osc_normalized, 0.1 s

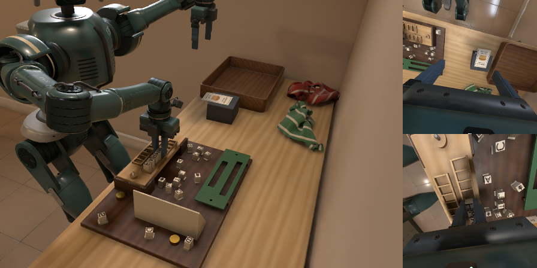R 376 -73 88, 1 0 -100, 100 0 1, 17. L 356 278 335, 0 0 -100, 0 100 0, 110. Base. Camera 781 -811 715, -29 78 -55, 92 38 6

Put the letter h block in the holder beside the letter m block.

[0.000, 0.000, 0.003, 0.002, -0.002, -0.001, 0.51, 0.000, 0.000, 0.000, 0.000, 0.000, 0.000, -1.00, 0.000, 0.000, 0.000]
